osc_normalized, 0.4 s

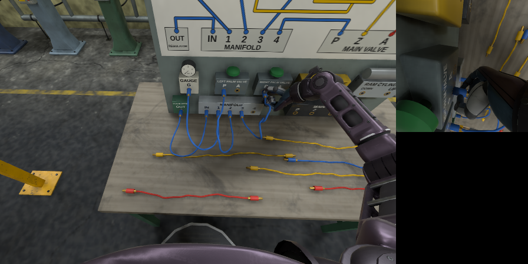R 604 -224 987, 57 80 -21, -14 -16 -98, 4, tips 13 27 90, 15 50 93, 5 37 56, -9 36 49, -18 34 44. Base. Head 2 56. Camera 124 0 1446, 56 2 -83, 3 -100 0

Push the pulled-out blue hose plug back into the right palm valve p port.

[-0.002, 0.001, 0.000, 0.000, 0.000, 0.000, 0.54, -0.002, -0.045, 0.005, -0.010, 0.059, 0.009, 0.000, -0.003, 0.027, 0.001, -0.003, 0.020, 0.001, -0.005, 0.032, -0.002, 0.000, -0.002, 0.000, 0.000]
